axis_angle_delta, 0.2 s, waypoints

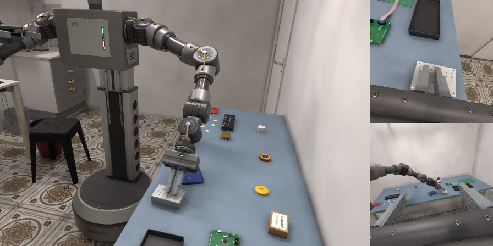R 435 -72 439, 16 98 -7, 98 -15 11, 110. L 656 571 46, 78 -7 -62, -9 -100 0, 12. Camera 1260 738 549, -89 -20 -40, -24 97 4

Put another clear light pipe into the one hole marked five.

right position: 0.0 0.0 0.0
left position: 0.1 0.0 -0.1; rotation: -0.05 1.00 -0.06 0.2; gripper: 1.6
